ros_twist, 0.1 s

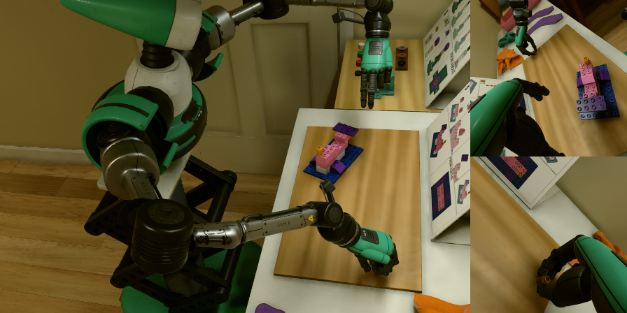R 573 -223 793, 1 1 -100, 98 21 1, 9, tips 15 34 125, 25 57 126, 7 60 126, -10 40 66, -22 39 60. L 532 234 941, 0 0 -100, 0 100 0, 96, tips 16 12 123, 24 -106 124, 6 -106 125, -10 -40 66, -21 -39 59. Base. Camera 578 -957 1743, -27 72 -64, 96 24 -14

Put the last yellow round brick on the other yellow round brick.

right_twist: {linear: {x: 0.000, y: 0.000, z: 0.000}, angular: {x: 0.00, y: 0.00, z: 0.00}}
right_gripper: {position: 0.000}
right_thumb: {thumb_x: 0.005, thumb_y: 0.047, thumb_z: -0.020}
right_index: {index_x: -0.011, index_y: 0.008, index_z: -0.010}
right_middle: {middle_x: 0.000, middle_y: -0.015, middle_z: -0.008}
right_ring: {ring_x: 0.000, ring_y: 0.000, ring_z: 0.000}
right_little: {little_x: 0.004, little_y: 0.005, little_z: -0.010}
left_twist: {linear: {x: 0.000, y: 0.000, z: 0.000}, angular: {x: 0.00, y: 0.00, z: 0.00}}
left_gripper: {position: 0.096}
left_thumb: {thumb_x: 0.000, thumb_y: 0.000, thumb_z: 0.000}
left_index: {index_x: 0.000, index_y: 0.000, index_z: 0.000}
left_middle: {middle_x: 0.000, middle_y: 0.000, middle_z: 0.000}
left_ring: {ring_x: 0.000, ring_y: 0.000, ring_z: 0.000}
left_little: {little_x: 0.000, little_y: 0.000, little_z: 0.000}
cmd_vel: {linear: {x: 0.000, y: 0.000}, angular: {z: 0.00}}
